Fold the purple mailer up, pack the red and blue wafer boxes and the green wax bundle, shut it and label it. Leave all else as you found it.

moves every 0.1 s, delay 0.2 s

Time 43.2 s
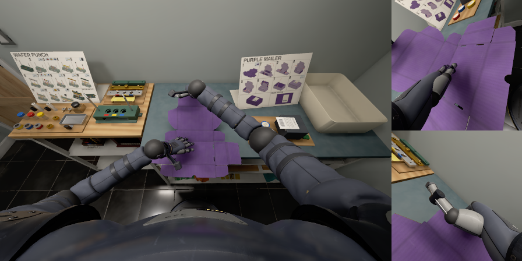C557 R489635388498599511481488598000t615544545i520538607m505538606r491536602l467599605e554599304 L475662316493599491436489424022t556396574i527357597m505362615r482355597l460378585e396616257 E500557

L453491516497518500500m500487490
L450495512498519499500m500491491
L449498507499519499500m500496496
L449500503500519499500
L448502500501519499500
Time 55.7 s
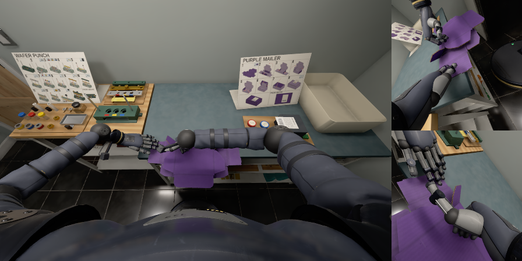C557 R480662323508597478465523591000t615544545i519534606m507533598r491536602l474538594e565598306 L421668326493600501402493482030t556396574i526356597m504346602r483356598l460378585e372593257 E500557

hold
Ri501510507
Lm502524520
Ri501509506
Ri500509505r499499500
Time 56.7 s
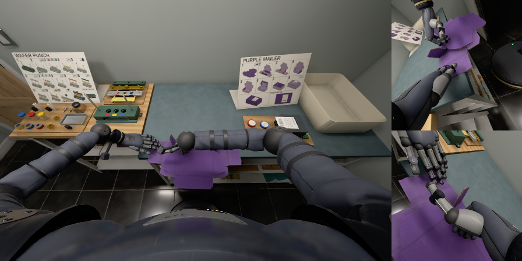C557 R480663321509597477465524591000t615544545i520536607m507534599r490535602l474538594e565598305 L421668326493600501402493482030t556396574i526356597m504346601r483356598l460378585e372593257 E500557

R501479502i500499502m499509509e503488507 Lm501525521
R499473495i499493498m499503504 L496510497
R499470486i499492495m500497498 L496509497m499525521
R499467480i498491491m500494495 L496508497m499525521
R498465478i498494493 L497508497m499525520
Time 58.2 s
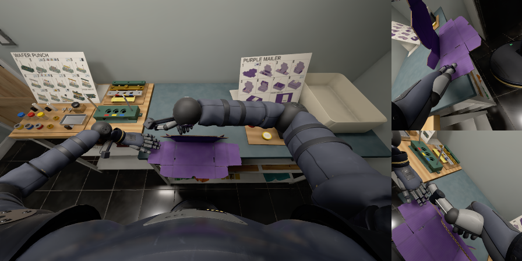C557 R482616326504599488471513595000t615544545i520535607m505538606r491535602l474538594e567580314 L422666326491600500402491483027t556396574i526356597m505351607r483356598l460378585e372592257 E500557

R500498532e503496501
R500500514502501500500 Lm498515512
hold
R499501500 Lm498514511
Lm498513510
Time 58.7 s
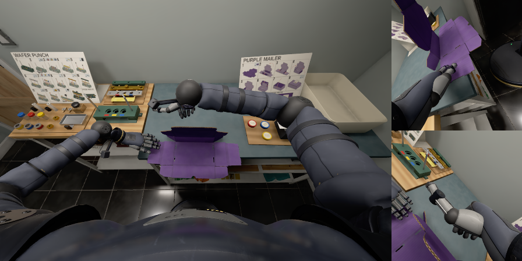C557 R483614342502600493474507596000t615544545i520535607m505538606r491535602l474538594e568576315 L422666326490600500402491483027t556396574i526356597m505352608r483356598l460378585e372592257 E500557

Lm499512510
Lm499510509
R499502500 Lm499509508
hold
R499501500 Lm499509508
Lm499508507
hold
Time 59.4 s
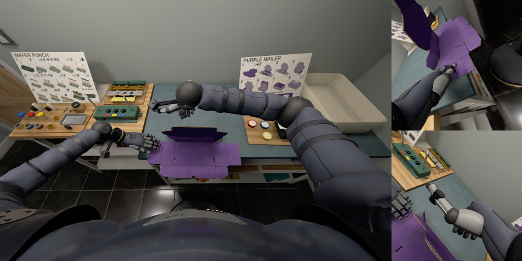C557 R483614341502600494474507596000t615544545i520535607m505538606r491535602l474538594e568576315 L422666326490599500402490483028t556396574i526356597m504350606r483356598l460378585e372592257 E500557

Rt494516509i502527515m499529520r496528519l489521512 Lm498507506
Rt478537520i505572514m499584519r492581517l483562508 Lm498506505
Rt456550526i506599490m499609492r491603491l487576493 Lm498505505
Rt450543520r496577476
Rt460527510l500528482
Rt478511503m500510490r501509492l503510491 Lm499505505
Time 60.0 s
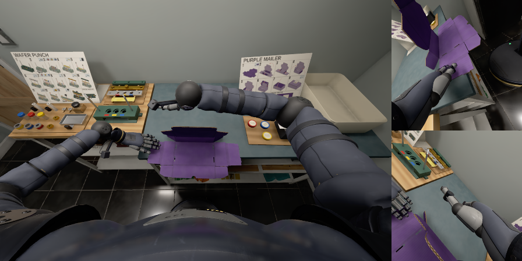C557 R483614341502600494474507596030t579592571i526631609m504643612r481636606l458612595e568576315 L422666326489599499402489483029t556396574i526356597m504348604r483356598l460378585e372592257 E500557

Rt490504502i501506494r501503497l502506494
hold
Lm499505505
R506502501 Lm499504505
R524507502t501500500
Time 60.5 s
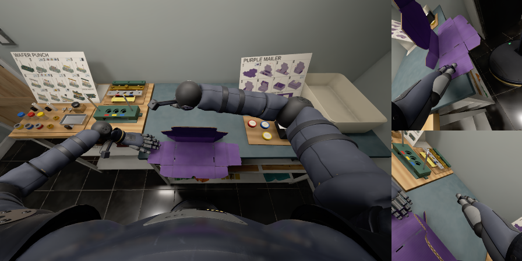C557 R483614341502600494474507596030t556604575i527643597m504653602r483645597l460623585e569576315 L422666326489599499402489483029t556396574i526356597m504348603r483356598l460378585e372592257 E500557

R542512502 Lm498504505
R551514500500500502500t499500500 Lm498504504
R551514497501499505500t497501500e556504473 Lm498505505
R549514493503499507500e559503466
R548515489504499509500t499501500e559503457 Lm498504504
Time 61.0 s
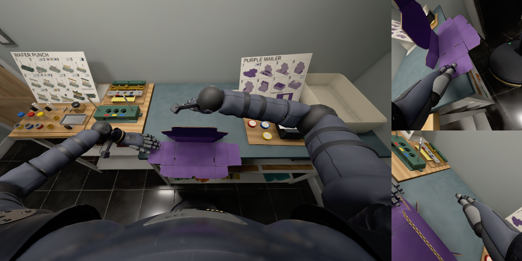C557 R503620341499600495473505596030t557603575i527643597m504653602r483645597l460623585e590578306 L421666326489599499402489483029t556396574i526356597m504347603r483356598l460378585e372592257 E500557

R547516486505499511500
R547517484506498512500 Lm498504504
R546518481508497513500t498501500
R544519479509497512500t496501500
R541522477510496510500
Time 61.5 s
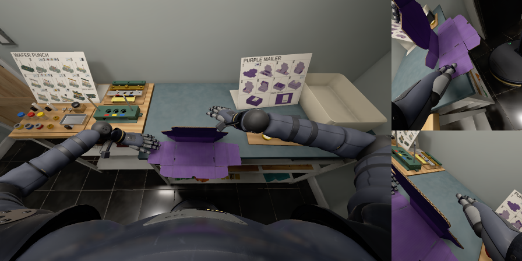C557 R525627335481598504471491595030t556604574i527643597m504653602r483645597l460623585e615579285 L422666326489599499402489483029t556396574i526356597m504347602r483356598l460378585e372592257 E500557

R536524476511494508500t501500500
R530527477510492505500t503499500
R525530477509492502500 Lm499503504
R520535478507491498500
R516540477506489495500 Lm499503504
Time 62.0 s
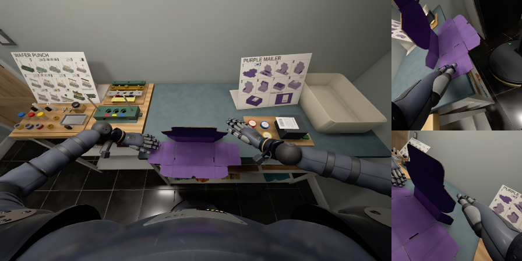C557 R544639323466592519464469588029t555604574i527643597m504653602r483645597l460623585e631572254 L422666326489599499402489483029t556396574i526356597m504347602r483356598l460378585e372592257 E500557

R510544478505488492500 Lm499503504
R506547479503488489500e495518495 Lm499503503
R502546482501488488500e494516507
R500544485500489488500 Lm500504504
R499536491500493491500
